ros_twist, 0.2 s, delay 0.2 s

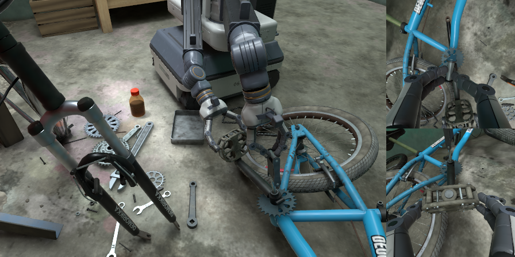R 295 643 207, -13 86 -50, 98 5 -17, 97, tips 0 -58 146, 12 56 147, -12 57 147. L 306 827 327, -18 33 -93, 96 -15 -23, 7, tips 0 9 145, 12 -12 145, -12 -18 146. Camera 681 1176 821, -32 -68 -66, -90 43 0

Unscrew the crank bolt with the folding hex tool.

right_twist: {linear: {x: 0.000, y: 0.000, z: 0.000}, angular: {x: 0.00, y: 0.00, z: 0.00}}
right_gripper: {position: 0.082}
right_thumb: {thumb_x: 0.000, thumb_y: 0.000, thumb_z: 0.000}
right_index: {index_x: 0.000, index_y: 0.000, index_z: 0.000}
right_middle: {middle_x: 0.000, middle_y: 0.000, middle_z: 0.000}
left_twist: {linear: {x: -0.016, y: -0.010, z: 0.001}, angular: {x: 0.24, y: -0.43, z: 1.16}}
left_gripper: {position: 0.000}
left_thumb: {thumb_x: 0.000, thumb_y: 0.000, thumb_z: 0.000}
left_index: {index_x: 0.000, index_y: -0.003, index_z: 0.005}
left_middle: {middle_x: 0.000, middle_y: 0.006, middle_z: -0.004}
